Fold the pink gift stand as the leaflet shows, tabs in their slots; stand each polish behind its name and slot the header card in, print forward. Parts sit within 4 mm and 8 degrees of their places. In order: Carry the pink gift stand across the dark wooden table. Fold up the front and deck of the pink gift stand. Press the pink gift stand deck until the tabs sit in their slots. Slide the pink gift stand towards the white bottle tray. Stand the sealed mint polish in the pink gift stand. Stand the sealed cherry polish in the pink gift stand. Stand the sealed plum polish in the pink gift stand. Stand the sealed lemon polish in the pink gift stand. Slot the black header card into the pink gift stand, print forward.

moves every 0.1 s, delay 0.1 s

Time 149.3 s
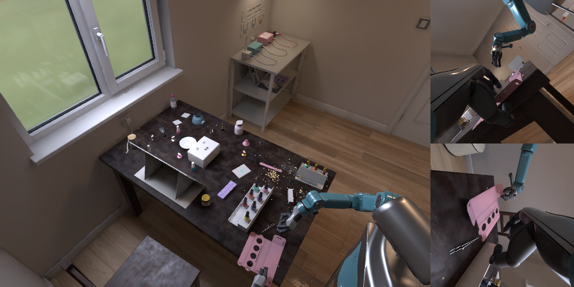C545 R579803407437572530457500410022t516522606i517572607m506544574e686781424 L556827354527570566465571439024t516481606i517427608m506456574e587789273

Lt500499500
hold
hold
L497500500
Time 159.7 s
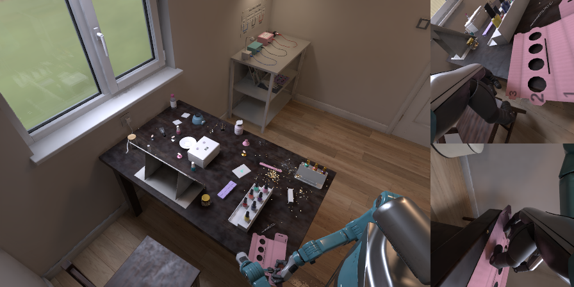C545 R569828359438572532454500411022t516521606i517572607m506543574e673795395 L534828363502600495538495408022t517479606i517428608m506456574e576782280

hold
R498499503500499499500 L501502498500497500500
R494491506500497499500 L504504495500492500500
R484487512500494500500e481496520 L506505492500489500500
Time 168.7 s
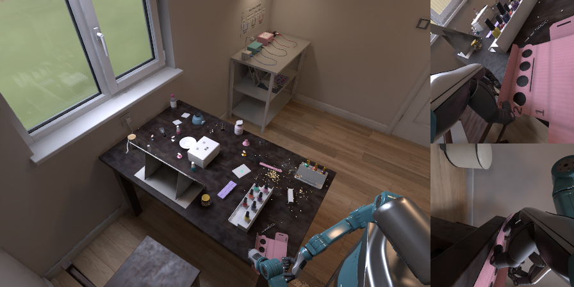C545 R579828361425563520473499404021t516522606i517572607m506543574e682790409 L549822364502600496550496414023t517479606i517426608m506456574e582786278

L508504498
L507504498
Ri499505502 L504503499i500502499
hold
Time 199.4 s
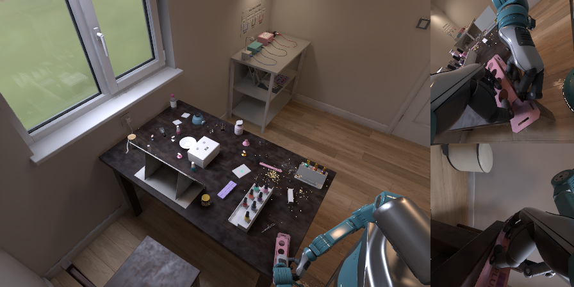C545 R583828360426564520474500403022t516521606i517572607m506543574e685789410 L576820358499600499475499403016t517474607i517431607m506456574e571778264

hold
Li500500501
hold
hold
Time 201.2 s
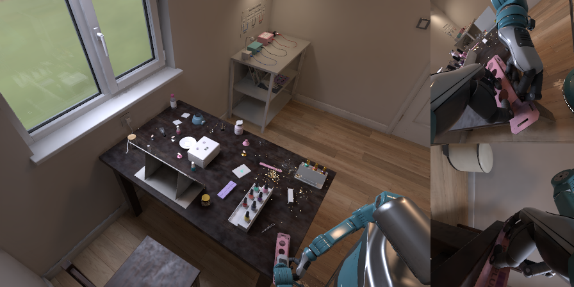C545 R583828360426564520475500403022t516522606i517573608m506543574e685789410 L577821358500600499475499403016t517475607i517432607m506456574e571778264

R501495499t502500500 L500502499
R503496498 L501502499
R506497497t498499500i499500499
R508498497 L502504499
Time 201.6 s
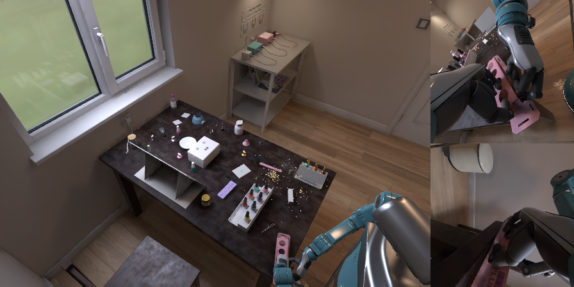C545 R584827360426565520475501403021t519522607i517573609m506543574e685789410 L577820358500600499475499403016t517475607i517432607m506456574e571778264

R508499498 L503505499
Li499497502
R501500500t499500499
hold
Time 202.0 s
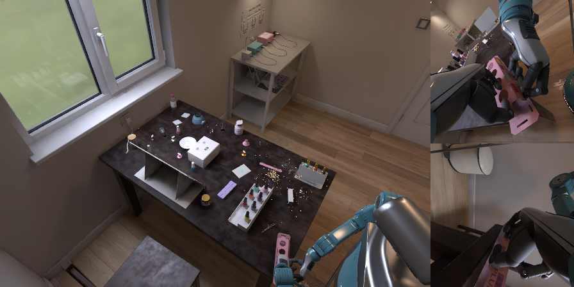C545 R587827359426564520475501403022t517521607i517572608m506543574e688789409 L577820358500600500475500403015t517475607i517432607m506456574e571778264

hold
Li499496503
Ri499501499
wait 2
Rt500499501
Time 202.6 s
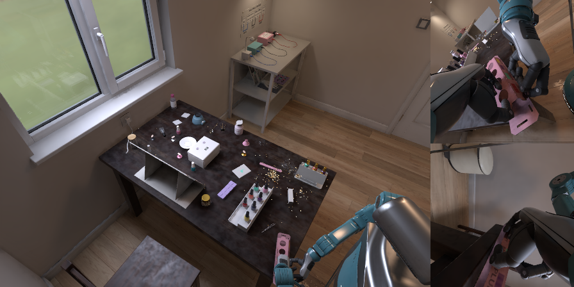C545 R587827359426564520475501403021t516522606i517572607m506543574e688788409 L577820358500600500475500403015t517475607i517432607m506456574e571778264

Ri498501500
Li499495503
hold
Ri498501501
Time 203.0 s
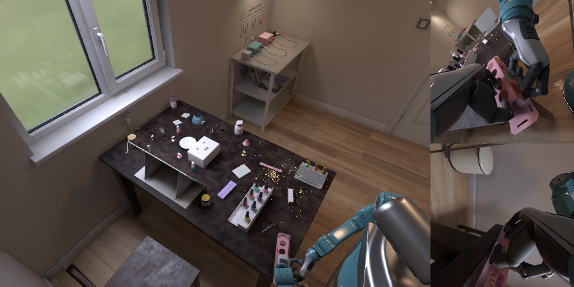C545 R587827359426564520475501403022t517521606i517572607m506543574e688789409 L577820358500600500475500403016t517475607i517432607m506456574e571778264

L501504499
hold
L501503499
L499501499
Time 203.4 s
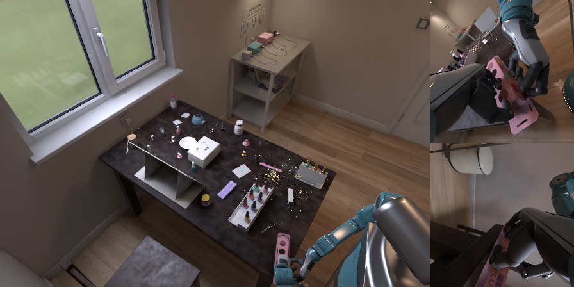C545 R587827359426564520475501403022t517521607i517572608m506543574e688789409 L577820358500600500475500403016t517475607i517431607m506456574e571778264

L498499500
R500500500i499502500 L498498501
R501501500 L498498501
R504502499i500500499
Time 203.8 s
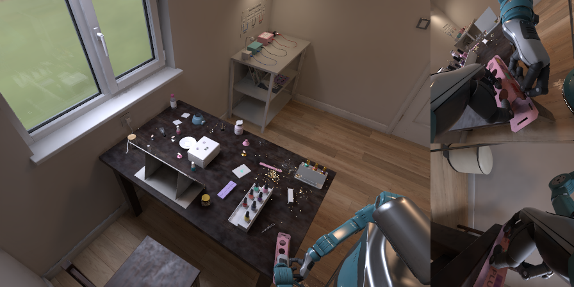C545 R587826359426564520475500403023t517521607i516574608m506543574e688789409 L577820357500600499475499403017t517475607i516428610m506456574e571778264

R506501499e508500496 L500500500i500500499
R506499499i500499500 L501502500i500501499
R505498499 L502503500i500502499
L502504499i500502499
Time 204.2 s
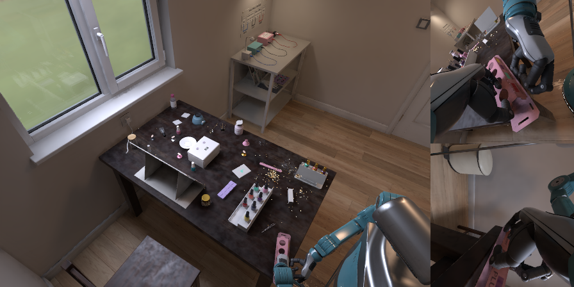C545 R589826359426564520475500403023t516521607i516573608m506543574e690788408 L577820358500600499475499403018t517475607i516428609m506456574e571778264

R501500500 L503504499i500503499
L502503499
L501502500i500502499
hold
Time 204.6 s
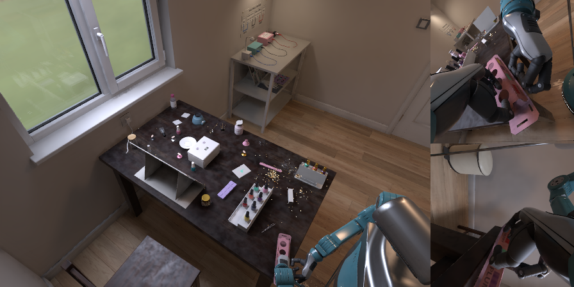C545 R589826359426564520475500403023t516521607i516573608m506543574e691788408 L578821357500600499474499403016t517475607i517431608m506456574e571779264

hold
Li500501500
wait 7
Li500499501
hold
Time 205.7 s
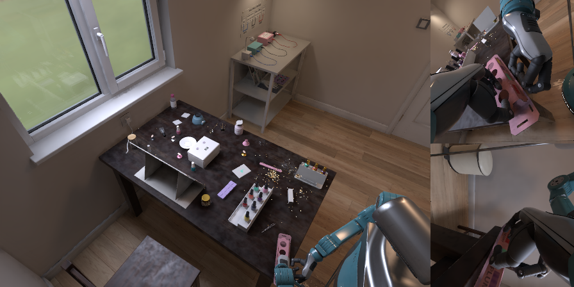C545 R589826359426564520475500403023t516521607i516573608m506543574e691788408 L578821357500600499474499403015t516475607i517432607m506456574e572779264

hold
hold
hold
L499501500
L498501500i499499500
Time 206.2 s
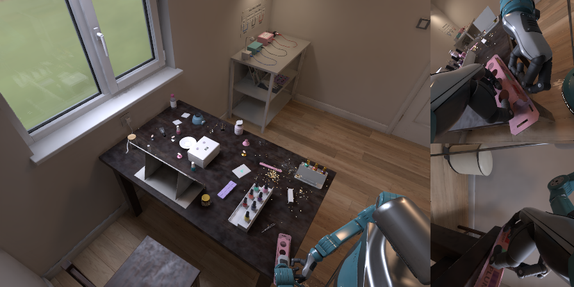C545 R589826359426564520475500403023t516521607i516573608m506543574e691788408 L578821357500600499474499403016t516475607i517432608m506456574e571779264

L498502500
hold
L500503500
L500504500
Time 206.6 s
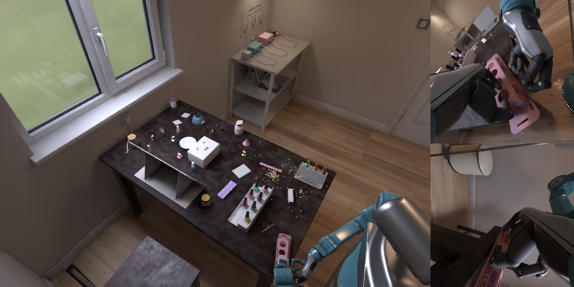C545 R589826359426564520475500403023t516521607i516573608m506543574e691788408 L577822357500600499474499403016t516475607i517431608m506456574e571779264

L501504500
L501504500499500500500
L503504499t501500500
hold
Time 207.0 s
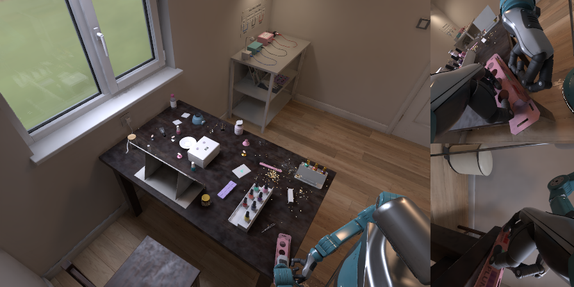C545 R589826359426564520475500403023t516521607i516573608m506543574e691788408 L577822358499600499475499403016t516475606i517432607m506456574e572779264

L504503498
L505503498
hold
Li499498502
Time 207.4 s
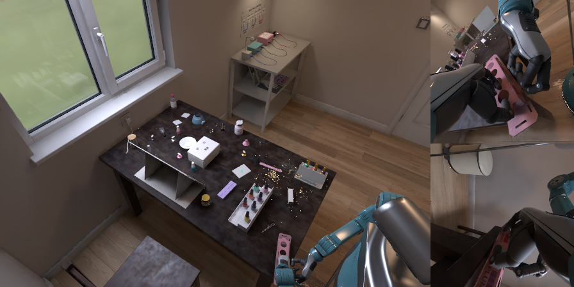C545 R589826359426564520475500403023t516521607i516573608m506543574e691788408 L578822357499600499475499403016t517475606i517432607m506456574e572779264

L501504499
Lt501501500
hold
hold
Li499497503
hold
hold
Lt499500500
Lt499499500
hold
Li499496503
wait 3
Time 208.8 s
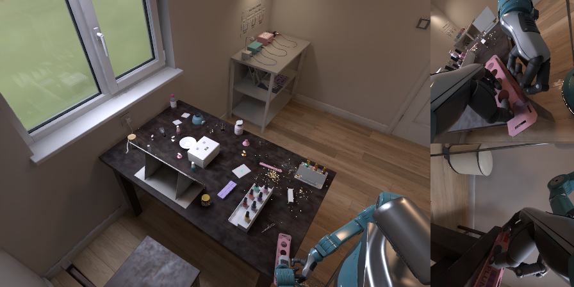C545 R589826359426564520475500403023t516521607i516573608m506543574e691788408 L579822357500600499474499403016t517475606i517432607m506456574e572779264

hold
R510490515497503497500 Li499496504
R520482530495505493500 L501505499
R518482538493507490500 L501506499i499496504
R509486539492509488500 Li499495503
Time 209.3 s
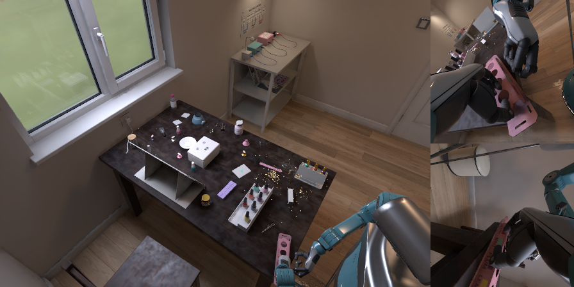C545 R595821367431570520470497405023t516521607i516573608m506543574e695785414 L579822357499600499474499403015t517475606i517432608m506456574e572779264

R502490539491510487500
R498493538491510487500
R497494538491510487500
R496495537491511487500 Li498494504
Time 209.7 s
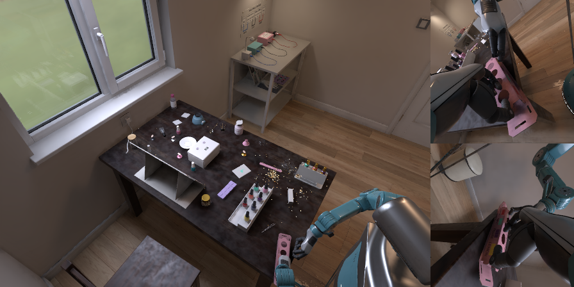C545 R597818383449584518455492411023t516521607i516573608m506543574e695777426 L579822357500600500474500403015t517475606i517432607m506456574e572779264

R493496533491511487500e490490514
R490497528491510487500e486496510
R487499523491510487500
R483501520491510487500 Li498494504
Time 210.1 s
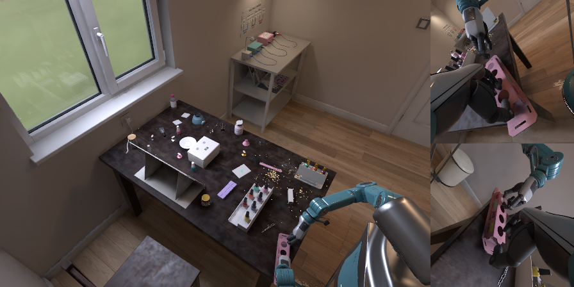C545 R595816396469594512440490420023t516521607i516573608m506543574e691772433 L579822357500600500474500403016t517475606i517432607m506456574e572779264

R479502516491510487500 Li498493504
R478504513491509487500
R479510511492509488500
R481516509493508489500
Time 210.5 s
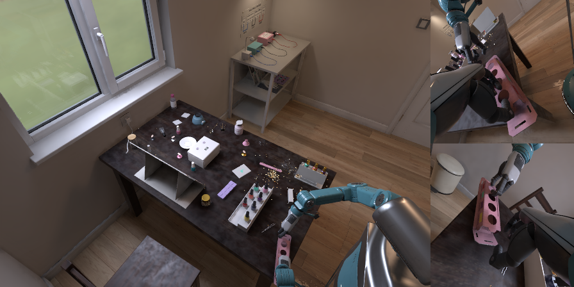C545 R587818403489599502428493431023t516521607i516573608m506543574e679774434 L579822357500600500474500403016t517475606i517432607m506456574e572779264

R488523503496505493500
R495526496
R497519489
R496509484
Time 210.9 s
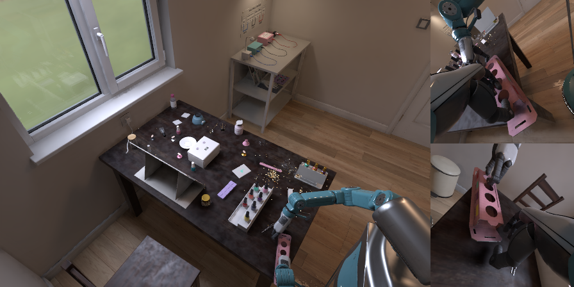C545 R583828402497600497424496436023t516521607i516573608m506543574e672778431 L579822357500600500474500403016t517475606i517432607m506456574e572779264

R495503485 Li498493504
R496500488
R498497492
R499495495
